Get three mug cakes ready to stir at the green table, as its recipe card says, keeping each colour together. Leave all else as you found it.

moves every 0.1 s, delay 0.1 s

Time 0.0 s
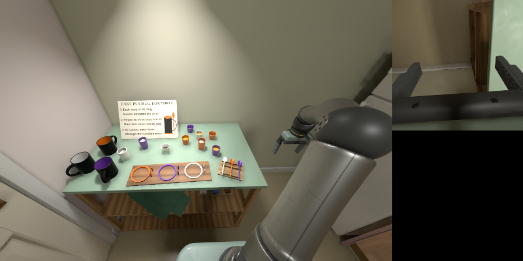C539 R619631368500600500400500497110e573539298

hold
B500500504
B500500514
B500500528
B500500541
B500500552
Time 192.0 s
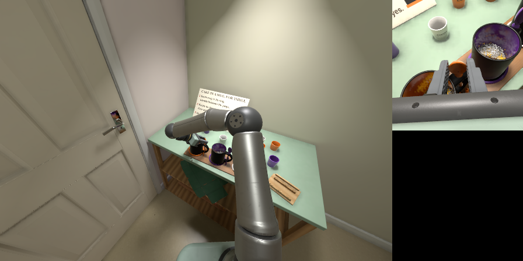C539 R515636395574559533541500409025e536557330

R500500500500500500516
hold
hold
hold
R500499499
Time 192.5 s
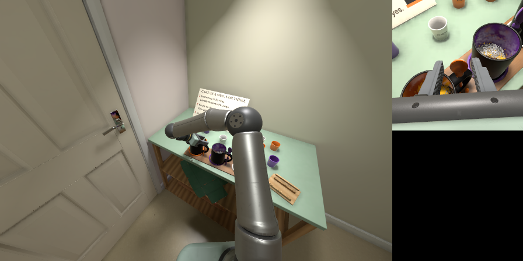C539 R515636395574559533541500409041e536557330

R497495498
R493488497500500500540
R490476496500500500540
R489465495500500500540
R490457496500500500530e498485486
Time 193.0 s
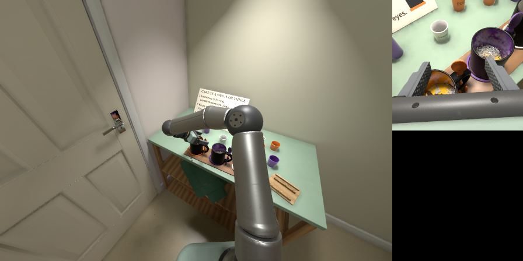C539 R512628394574559533541500409089e535554328

R494454497e500485486
R497454499e500485485
R497459498e498488486
R497470499e498492490
R498481500e499495495
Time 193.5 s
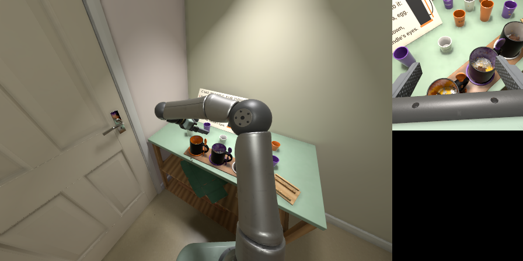C539 R509605392574559533541500409109e534546320

R499492500
R500498500
hold
hold
hold
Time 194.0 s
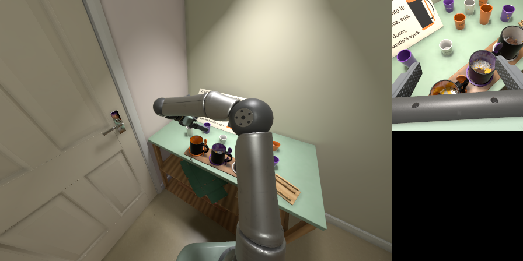C539 R509601392574559533541500409109e534545319

hold
hold
hold
hold
hold
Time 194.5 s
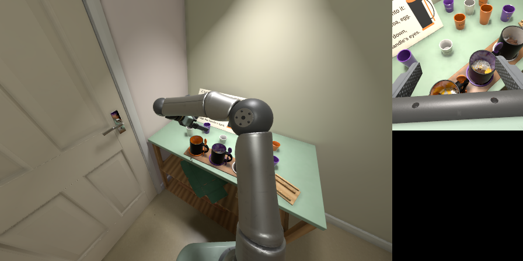C539 R509602392574559533541500409109e534545319

hold
hold
hold
hold
hold
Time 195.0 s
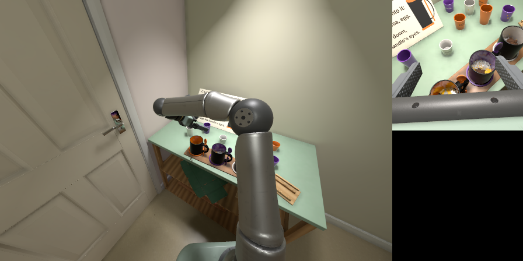C539 R509602392574559533541500409109e534545319

hold
hold
hold
hold
hold
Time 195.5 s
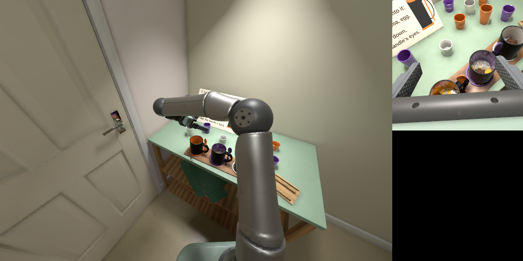C539 R509602392574559533541500409109e534545319

done
